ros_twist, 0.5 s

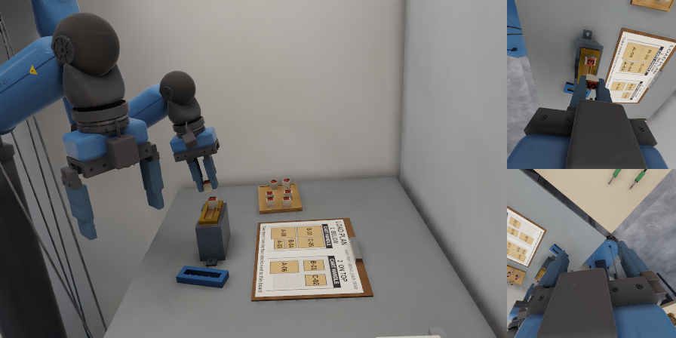R 650 1 294, 0 0 -100, 0 -100 0, 94. L 424 320 165, 12 11 -99, 75 65 16, 21. Base. Camera 1179 -246 557, -68 64 -36, 71 70 -9

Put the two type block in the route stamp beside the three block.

right_twist: {linear: {x: 0.000, y: 0.000, z: 0.000}, angular: {x: 0.00, y: 0.00, z: 0.00}}
right_gripper: {position: 0.094}
left_twist: {linear: {x: 0.000, y: 0.000, z: -0.066}, angular: {x: 0.00, y: 0.00, z: 0.00}}
left_gripper: {position: 0.011}
cmd_vel: {linear: {x: 0.000, y: 0.000}, angular: {z: 0.000}}
